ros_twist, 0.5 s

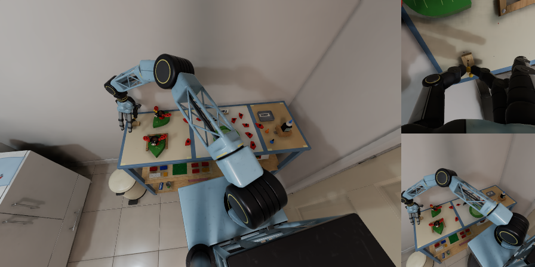R 787 464 941, 0 0 -100, -87 50 0, 7, tips 0 -16 175, 30 107 171, 0 14 178, -30 101 174. Camera 8 185 1773, 53 -14 -83, -25 -97 0

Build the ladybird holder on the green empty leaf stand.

twist: {linear: {x: 0.000, y: -0.001, z: 0.023}, angular: {x: 0.00, y: 0.00, z: 0.00}}
gripper: {position: 0.000}
thumb: {thumb_x: 0.000, thumb_y: 0.000, thumb_z: 0.000}
index: {index_x: 0.000, index_y: 0.006, index_z: -0.005}
middle: {middle_x: 0.000, middle_y: 0.000, middle_z: 0.000}
ring: {ring_x: 0.000, ring_y: -0.007, ring_z: 0.004}
